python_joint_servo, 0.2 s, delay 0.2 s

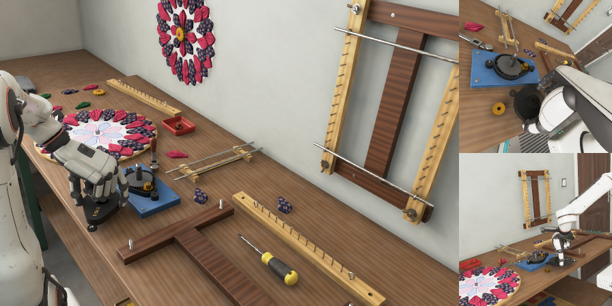R joints -67 0 120 -62 90 95, 336 311 844, -1 1 -100, 75 -66 -1, 61, tips 21 11 177, 22 123 178, 9 62 90, -14 58 81, -31 59 73. Torso joints 335. Base. Camera 7 -564 1524, 57 65 -50, 77 -64 5
arm.servo_j([-1.164, -0.001, 2.099, -1.087, 1.573, 1.661])
arm.gripper.move(0.061)
arm.move_thumb(0.021, 0.011, 0.177)
arm.move_index(0.022, 0.123, 0.178)
arm.move_middle(0.009, 0.062, 0.090)
arm.move_ring(-0.014, 0.058, 0.081)
arm.move_little(-0.031, 0.059, 0.073)
torso.move(0.335)
base.move(0.000, 0.000, 0.000)

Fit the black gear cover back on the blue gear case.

arm.servo_j([-1.133, -0.047, 2.048, -1.115, 1.589, 1.505])
arm.gripper.move(0.046)
arm.move_thumb(0.023, 0.053, 0.171)
arm.move_index(0.024, 0.080, 0.172)
arm.move_middle(0.009, 0.064, 0.089)
arm.move_ring(-0.015, 0.062, 0.079)
arm.move_little(-0.030, 0.059, 0.073)
